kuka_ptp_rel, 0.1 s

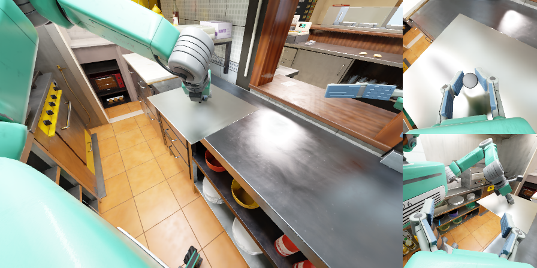R joints 149 17 20 109 55 -79 60, 381 -59 1275, -42 90 -15, 90 40 -16, 116. L joints 134 41 55 128 72 79 108, 505 272 1145, 61 27 -74, 41 -91 0, 23. Torso joints 371. Base. Head 30 42. Camera 116 42 1381, 64 37 -67, 50 -87 0

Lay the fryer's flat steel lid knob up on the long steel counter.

L: GRIP(12.1)
SET_base({forward 0.0, left 0.0, turn_left -1.15})
